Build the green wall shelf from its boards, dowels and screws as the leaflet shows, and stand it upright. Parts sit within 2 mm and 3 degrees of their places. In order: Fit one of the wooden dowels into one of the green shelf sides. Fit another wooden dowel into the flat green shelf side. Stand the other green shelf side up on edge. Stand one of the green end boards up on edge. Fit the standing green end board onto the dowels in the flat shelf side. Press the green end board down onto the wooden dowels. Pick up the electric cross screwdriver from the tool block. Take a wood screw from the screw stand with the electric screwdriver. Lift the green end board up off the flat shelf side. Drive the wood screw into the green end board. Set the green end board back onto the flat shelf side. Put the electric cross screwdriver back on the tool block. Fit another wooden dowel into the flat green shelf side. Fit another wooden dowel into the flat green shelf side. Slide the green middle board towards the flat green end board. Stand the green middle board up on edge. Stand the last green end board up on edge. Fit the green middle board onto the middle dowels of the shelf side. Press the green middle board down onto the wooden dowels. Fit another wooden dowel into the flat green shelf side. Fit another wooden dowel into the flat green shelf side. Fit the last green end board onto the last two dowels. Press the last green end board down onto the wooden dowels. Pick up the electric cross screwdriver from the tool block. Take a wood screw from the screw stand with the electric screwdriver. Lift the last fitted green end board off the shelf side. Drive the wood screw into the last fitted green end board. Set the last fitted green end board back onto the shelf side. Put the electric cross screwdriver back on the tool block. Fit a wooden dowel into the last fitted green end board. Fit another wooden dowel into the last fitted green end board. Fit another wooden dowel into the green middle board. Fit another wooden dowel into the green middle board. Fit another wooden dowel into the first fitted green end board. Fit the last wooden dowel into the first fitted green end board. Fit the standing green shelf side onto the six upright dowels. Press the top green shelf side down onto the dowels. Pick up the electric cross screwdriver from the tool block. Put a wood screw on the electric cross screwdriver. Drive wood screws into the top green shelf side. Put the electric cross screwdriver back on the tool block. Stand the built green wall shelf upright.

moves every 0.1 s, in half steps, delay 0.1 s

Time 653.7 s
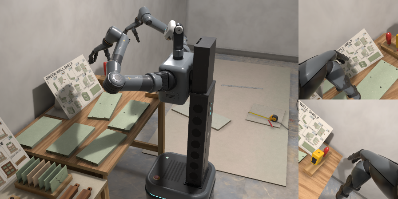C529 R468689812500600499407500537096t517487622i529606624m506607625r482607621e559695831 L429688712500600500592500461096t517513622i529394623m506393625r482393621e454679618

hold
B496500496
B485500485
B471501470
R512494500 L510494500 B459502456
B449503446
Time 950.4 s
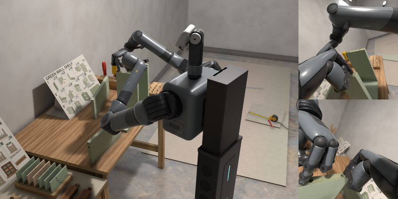C529 R453694691484593468415470457000t524544581i523544622m506544575r487540567e554691686 L479692681514592535526531409000t523456581i524452624m506456575r487460567e454709572

R491530510 L490538512
R501530508i500494497 L499538509
R512530504 L508538504
R503530508 L500538506
R491530510i499493497 L491538512i499511495
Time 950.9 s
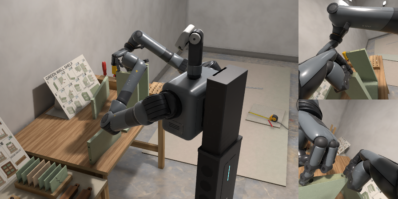C529 R453694691484593467415470457000t524544581i523543622m506544575r487540567e554691686 L479693681514592535526531409000t523456581i524452624m506456575r487460567e454709572

R499528509i499493497 L498538507i499507497
R511528507i499493497 L508538504i499513494
R506528506 L506538504i499510495
R498528507i499493496 L499538509i499511495
R495528508i499493496 Li499512494
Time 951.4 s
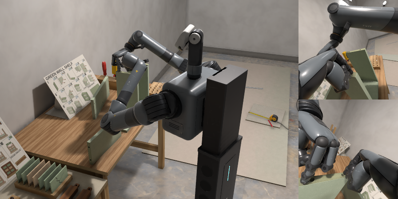C529 R454694691484593467415470457000t523543581i523544622m506544575r487540567e554691687 L478693681514593535526531409000t523456581i523453623m506456575r487460567e454709572

Ri500494497 Li499511495
Ri500495497
hold
L498538507i499513494
R493530511 L495538508
R491532512 L491538510i499514493
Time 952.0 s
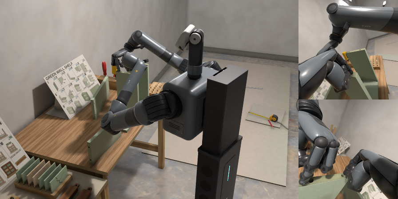C529 R453694691484593467415470456000t524544581i523543621m506544575r487540567e553690686 L478693681514593535526531409000t523456581i523454624m506456575r487460567e454709572

R501532508 L500536506
R511532507i500495498 L509536501
R502532510 L502536506
R491534512i499493496 L493536509i499514493
R498532507i499492496 L500536506
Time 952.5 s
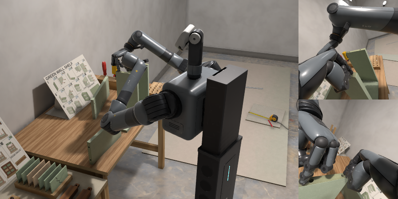C529 R453694691484593467415470456000t524544581i523542621m506544575r487540567e553691686 L478693681514593535526531408000t523456581i523454623m506456575r487460567e454709572

R508532505 L507536502
R507534508i499492496 L506536504
R501534508 L500536506
R499534509 L498536507i499514493
hold
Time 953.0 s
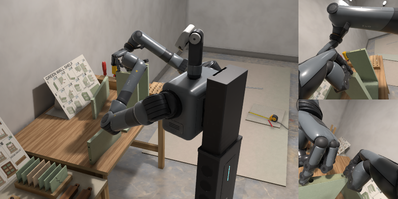C529 R453694691484593467415470457000t524544581i523542622m506544575r487540567e554691686 L478693681514593535526531409000t523456581i523454624m506456575r487460567e454709572

hold
R495532510 L495538508
R491532512 L491538510
R502532510 L500538506
R511532507 L509538501
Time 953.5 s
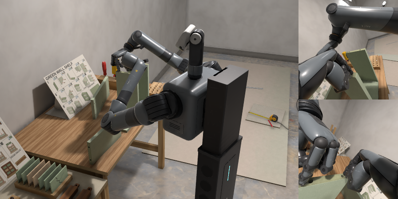C529 R453694691484593467415470456000t524544581i523542621m506544575r487540567e553691686 L478693681514593535526531409000t523456581i523454623m506456575r487460567e454709572

R502532510 L502538506
R491532512 L491538512
R501532508 L500538506
R511532507e521510505 L509538501
R507532508 L506538504
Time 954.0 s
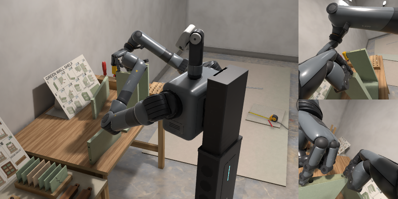C529 R454694691484593467415470457000t524544581i523542622m506544575r487540567e555691687 L479693681514592536526531409000t523456581i523454623m506456575r487460567e454709572

R499532509 L498538507
R497532510 L496538508
hold
hold
R501536508 L500542506
R499542509 L499546509
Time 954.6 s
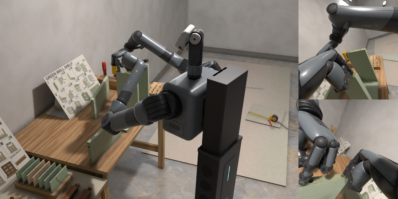C529 R453694691484593467415470456000t524544581i523542621m506544575r487540567e554690687 L478693681514592535526531409000t523456581i523454623m506456575r487460567e454709572

R495542510 L495546510
R493544511 L493546511491500499500
R501544508 L501546508
R511544507i500495497 L508546504
R507544508 L506546506
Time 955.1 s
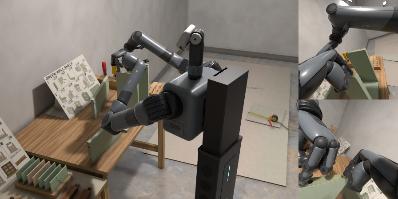C529 R453694691483593468415470457000t523544581i523541621m506544575r487540567e555691687 L478693681514592536526532409000t523456581i523454623m506456575r487460567e454710572

R502544510 L499546509
R499544509
R499544509
Ri499493496
hold
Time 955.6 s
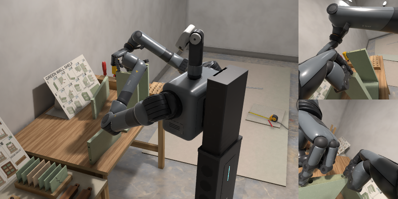C529 R453694691483593468415470456000t524544581i523541621m506544575r487540567e554691687 L478693681514592536526532409000t523456581i523454623m506456575r487460567e454710572

R502542510 L499544509
R502528512 L498532507
R503514514i499493496 L498518505
R503498514i499492496 L499500503
R504480511 L498484501i499513493
R503460503i500498500 L499464498i499507496
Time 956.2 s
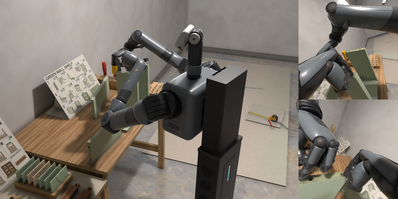C529 R454693693486593467415472457000t523543581i523538619m506544575r487540567e554689687 L478692682514594532526528408000t523457581i523462619m506456575r487460567e454708574

R501454497i500506503 L499456496i500495503e490470512
R499472496i501507503 L501472496i501491504
R497492499i500505502 Li501492504
hold
Ri500502501
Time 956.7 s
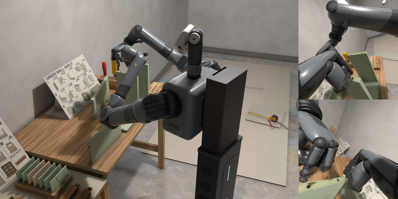C529 R453686693486593467415472456000t524544581i523546623m506544575r487540567e552686687 L478685681514594532526528407000t523457581i523453624m506456575r487460567e452704576

R502502499
Ri500499500 L502500499
Rt500500502i500502501
Rt499498517i502516504
R501502502t496481537i503537504
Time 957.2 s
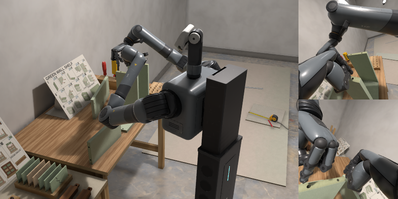C529 R454686693486593467415472456000t523544585i524551625m506544575r487540567e552686687 L478685681514594532526528407000t523457581i523453624m506456575r487460567e452704576

Rt495458540i505550500
R502500499t495447525i504542496
hold
Rt499479498
Rt499492498
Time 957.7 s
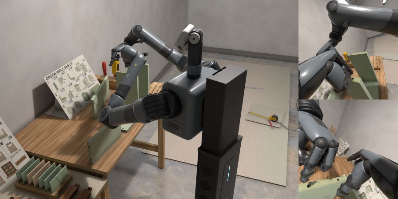C529 R454686693486593467415472456066t517490623i529603625m506544575r487540567e553686687 L478685681514594532526528407000t523457581i523453624m506456575r487460567e452704576

hold
hold
R514498516501508497500t500505502i500495501
R529494534501516496500t500511502i499490501
R548492555502524495500i499490500
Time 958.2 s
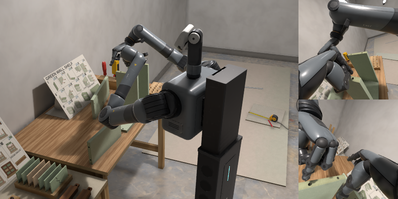C529 R457686696485594468412473461063t517491623i528597626m506544575r487540567e556686688 L478685681514594532526528408000t523457581i523453624m506456575r487460567e452704576

R561490567504530494500t500512501i499493499
R568488575504534492500t500508500i500493494
R569488579503536490500i499490488
R567496578503536490500t500502496i500488485e564488511
R566504576504536492500t500506491i499490489e561488510
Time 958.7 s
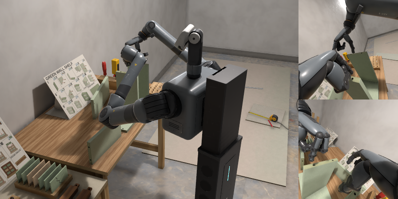C529 R475683716484596476402481490042t517504623i527580615m506544575r487540567e572684692 L478685681514594532526528407000t523457581i523453624m506456575r487460567e452704576

R563518575504536492500t500511484i499490494
R560534572503536490500t500510486i499490498
R559552568503536490500t500510491i499489499
R553562564504538492500t500510497i500495500
R548572557504538492500t500512499i500495500
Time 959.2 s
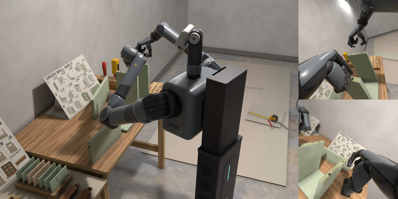C529 R491694735484597484404488524019t517519608i526565609m506544575r487540567e588686691 L478685681514594532526528407000t523457581i523453624m506456575r487460567e452704576

R545578554505536490500t500510500
R541586549505536490500t500498500
R538588546504536492500t500499499i499495498m500500498r500500498
R537590544504536492500t500499500i500500501m500500499r500501500
R538590546505536490500t500503500i500501500m500500501r500500501
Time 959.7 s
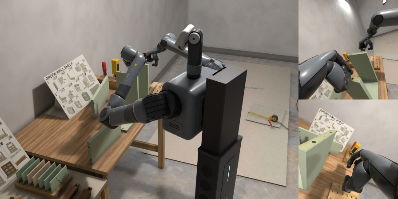C529 R503717749488599491417495555011t517525607i525561608m506544574r487540566e598692687 L478685681514594532526528407000t523457581i523453624m506456575r487460567e452704576

R538592546505538490500t500504501m500500501r500500501
R537590544505538492500t500501500i500499500 L500500500
R537590544505536492500t501503498i500495498m500500498r500500498
R537590544504536492500t500501499i500499500m500500499r500500499
R535586543504536492500t500502500i500502500m500500501r500500501
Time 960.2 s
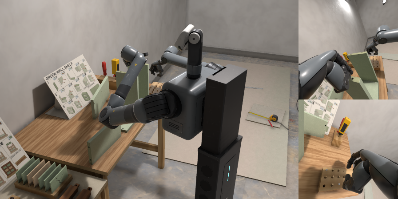C529 R514741761495600497440499580006t518529606i525560608m506544574r487540566e599700684 L478685681514594532526528408000t523457581i523453624m506456575r487460567e452704576

R531580540504532492500m500500501r500500501
R524562532504526492500i500502501
R516544522502518495500
R509524512503510497500
hold
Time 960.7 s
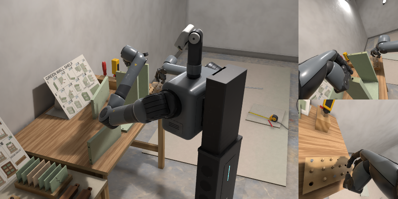C529 R520756768500600500457500590007t518530607i525563609m506544575r487540567e595705682 L478685681514594532526528407000t523457581i523453624m506456575r487460567e452704576

hold
hold
R497512499
R495524498
R495528498
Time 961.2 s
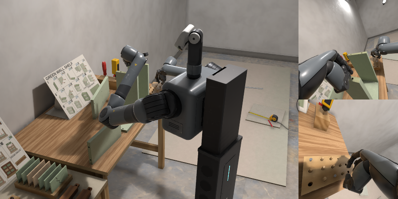C529 R520759768500600500458500591007t518530607i525563609m506544575r487540567e594706682 L478685681514594532526528407000t523457581i523453624m506456575r487460567e452704576

R497524499
R499520498
R500518500
hold
R500504500
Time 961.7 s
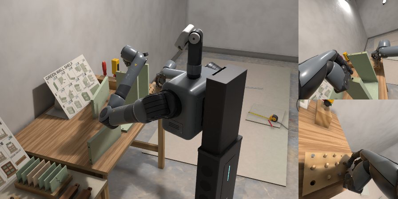C529 R520764768500600500458500591007t518530607i525563609m506544575r487540567e592708681 L478685681514594532526528407000t523457581i523453624m506456575r487460567e452704576

hold
Rt500505500i500495500
hold
Ri500495500
Rt500502500i500495500
Rt500502500i500495500
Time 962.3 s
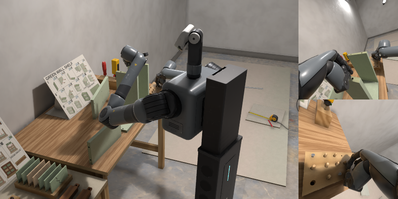C529 R520764768500600500458500591000t518534607i525557609m506544575r487540567e592708681 L478685681514594532526528407000t523457581i523453624m506456575r487460567e452704576

Rt500502500i500495500
Rt500499500i500498499
Rt501503498i500496497m500500498r500500498
Rt501507496i499493495m500500497r500500497
Rt501509495
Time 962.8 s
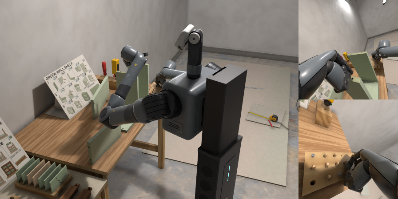C529 R520764768500600500458500591000t517535607i525554608m506544573r487540565e592708681 L478685681514594532526528407000t523457581i523453624m506456575r487460567e452704576

Rt501509496i499492496m500500497r500500497
Rm500500497r500500497
Rm500500497
Rm500500497r500500497
Rm500500497
